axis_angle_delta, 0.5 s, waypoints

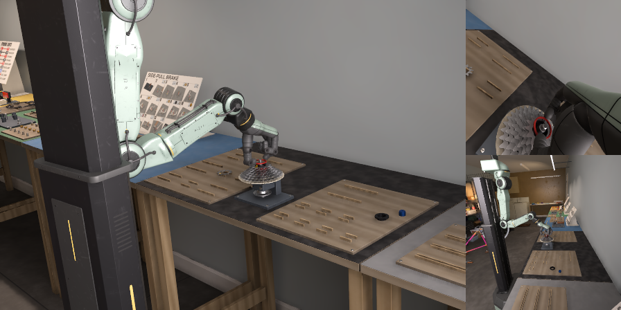R 463 -79 115, 4 1 -100, 99 -10 3, 20, tips 23 29 129, 23 83 131, 8 54 78, -13 51 69. Base. Camera -893 -1220 691, 70 65 -29, 66 -75 -8

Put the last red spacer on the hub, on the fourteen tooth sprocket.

position: 0.0 -0.1 -0.5; rotation: -0.94 -0.01 -0.33 1.5; gripper: 0.4; thumb: 0.0 0.3 -0.1; index: 0.1 -0.3 -0.1; middle: 0.0 0.0 0.0; ring: 0.0 0.0 0.0
base: 0.0 0.0 0.0
